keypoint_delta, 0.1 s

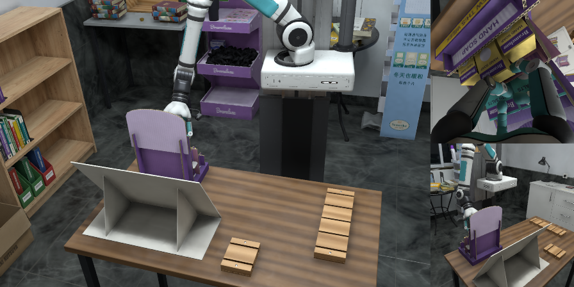R -217 896 1413, -22 76 -61, -24 -65 -73, 31, tips 0 17 125, 31 -8 146, 16 22 108, -16 22 108, -31 -8 146. Base. Camera 1035, -3 54 84, 100 6 0

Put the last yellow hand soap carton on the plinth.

R501509501501503503499497497t500500500i484502493m500500500r500500500l516501494 B500500500
